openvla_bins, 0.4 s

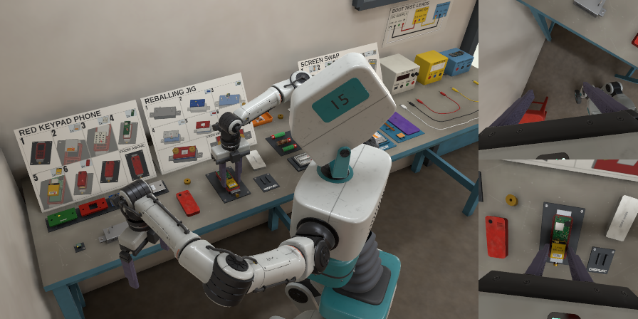R -31 78 1642, -1 76 65, 89 -29 35, 46. L -239 280 1203, -1 76 65, 46 -57 68, 128. Base. Camera 1166, 1 -76 -65

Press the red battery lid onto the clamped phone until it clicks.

107 125 111 128 128 128 108 128 128 128 128 128 128 255 128 128 128
